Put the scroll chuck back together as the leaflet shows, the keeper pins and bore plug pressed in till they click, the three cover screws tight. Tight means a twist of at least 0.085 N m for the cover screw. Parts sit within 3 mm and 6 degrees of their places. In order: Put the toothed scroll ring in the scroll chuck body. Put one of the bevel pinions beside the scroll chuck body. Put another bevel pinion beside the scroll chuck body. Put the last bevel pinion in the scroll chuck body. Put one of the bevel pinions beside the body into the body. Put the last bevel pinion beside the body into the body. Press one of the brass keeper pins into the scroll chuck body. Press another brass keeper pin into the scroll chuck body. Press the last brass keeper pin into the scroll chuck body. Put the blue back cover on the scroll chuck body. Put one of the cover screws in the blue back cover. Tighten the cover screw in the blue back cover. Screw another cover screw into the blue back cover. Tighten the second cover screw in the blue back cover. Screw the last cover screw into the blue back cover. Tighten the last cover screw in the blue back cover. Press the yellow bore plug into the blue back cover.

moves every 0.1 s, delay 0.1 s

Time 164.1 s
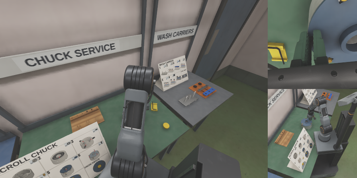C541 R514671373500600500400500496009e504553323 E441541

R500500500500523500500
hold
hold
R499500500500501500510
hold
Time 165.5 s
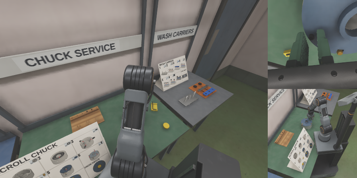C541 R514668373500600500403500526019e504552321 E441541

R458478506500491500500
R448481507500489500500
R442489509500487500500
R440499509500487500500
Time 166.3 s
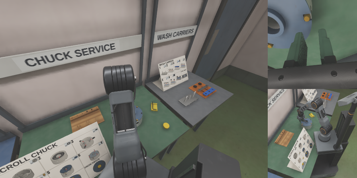C541 R473661378501600500400501495024e486551320 E441541

R440516509500486501500
R439516509500486501500
R439516508500487501500
R440515508500487500500
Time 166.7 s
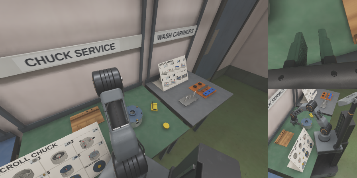C541 R448667382500600500403500476024e474559326 E441541

R440515509500487500500
R441515509500487501500
R448514508500489501500
R457512506501490501500
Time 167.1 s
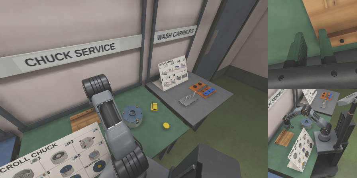C541 R423673385500600499409500459024e460570330 E441541

R470509504501493501500
R481506503500496500500
R491502502500498500500
hold
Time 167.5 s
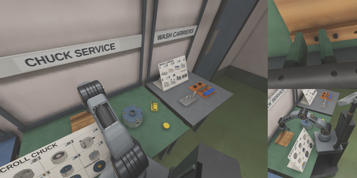C541 R409677387500600500414500449024e453579332 E441541

hold
hold
hold
hold
R499503503
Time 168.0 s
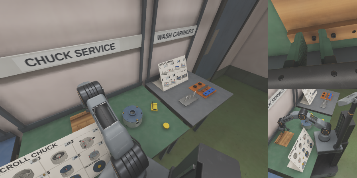C541 R409677387500600500414500449024e452579332 E441541

R497506507
R494512511
R493516512
R495516509
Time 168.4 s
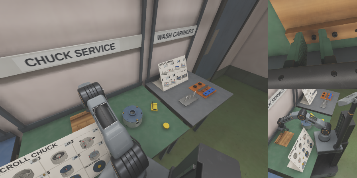C541 R407679389500600500414500449024e451583334 E441541

R498511504
R499505501
hold
R500501500
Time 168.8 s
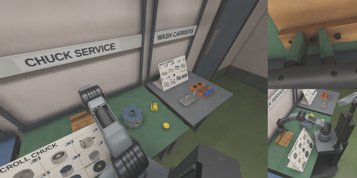C541 R406684392500600500414500449024e450588336 E441541

R500500500500500500476
R500500500
hold
hold
hold
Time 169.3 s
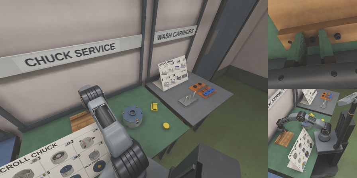C541 R406684392500600500414500449019e450589336 E441541

hold
hold
hold
R500499500
R500494500
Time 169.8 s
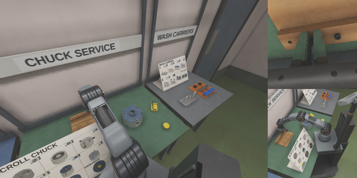C541 R406684392500600500414500449009e450589336 E441541

R500488500
R500484500
R500485500
R500491500
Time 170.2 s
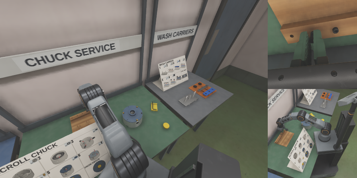C541 R406680392500600500414500449009e451586335 E441541

R500496500
hold
hold
R507499500500498500500
R515497499500496500500
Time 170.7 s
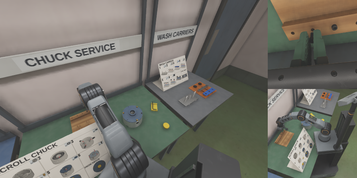C541 R406678392500600500414500449009e451585335 E441541

R529493499500492500500
R541490498500488500500
R554487498500485500500
R561486497499483500500
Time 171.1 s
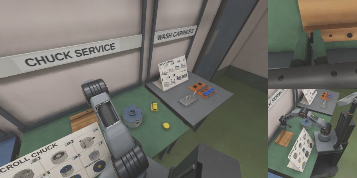C541 R420675391500600500422500437009e457577334 E441541

R565485497499482500500
R566485497499482499500
R566485497500481499500
R566486497500481500500
